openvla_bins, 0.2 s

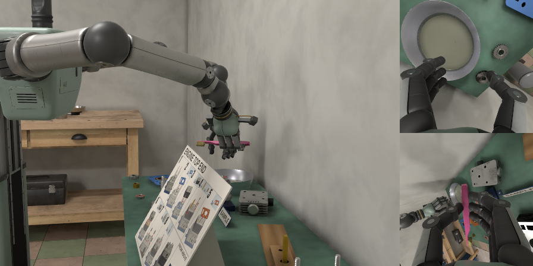R 112 28 1403, 30 58 75, -22 81 -54, 7, tips 0 -14 144, 23 11 145, 0 11 145, -23 10 146. L 80 78 1804, 0 99 16, -64 -13 75, 78, tips 0 48 145, 23 -47 147, 0 -47 147, -23 -47 146. Base. Camera 512, 1 -99 -17

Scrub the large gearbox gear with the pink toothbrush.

129 129 127 128 128 128 0 128 128 128 128 128 128 128 128 128 128 128 128 128 128 127 128 128 128 158 128 128 128 128 128 128 128 128 128 128 128 128 128 129 128
